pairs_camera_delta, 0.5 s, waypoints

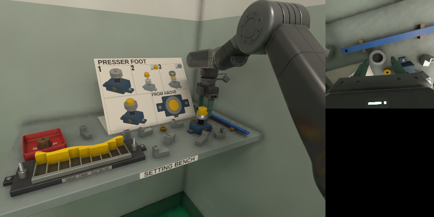R 191 9 814, -3 94 34, 33 34 -88, 64. Camera 331, 3 -94 -34

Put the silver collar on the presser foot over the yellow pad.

position x=-5 y=+28 z=+18 rotation rx=-0.5 ry=+6.4 rz=+2.4
